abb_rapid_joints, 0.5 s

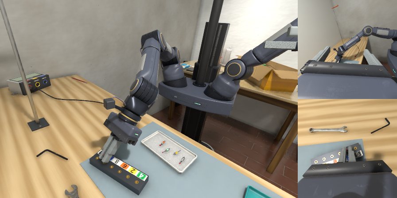R joints -16 75 5 43 118 -44 61, 776 -40 45, 63 -14 -77, -22 -98 0, 6. L joints 68 20 49 84 52 89 58, 457 280 388, 27 -96 -7, -92 -23 -32, 110. Torso joints 463. Camera 994 224 405, -77 -46 -45, -54 84 7
T_ROB_R: MoveAbsJ [-15.8,75.4,4.7,42.8,117.8,-43.7,61.4], vmax, fine, tool0;
T_ROB_R: g_MoveTo 6.2;
T_ROB_L: MoveAbsJ [68.3,19.6,48.9,84.1,51.9,89.3,58.1], vmax, fine, tool0;
T_ROB_L: g_MoveTo 110.0;
Set_torso [462.7];

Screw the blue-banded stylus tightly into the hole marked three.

T_ROB_R: MoveAbsJ [-20.4,86.9,2.5,21.2,120.0,-62.1,71.9], vmax, fine, tool0;
T_ROB_R: g_MoveTo 6.0;
T_ROB_L: MoveAbsJ [68.4,19.5,48.9,84.2,52.0,89.4,58.0], vmax, fine, tool0;
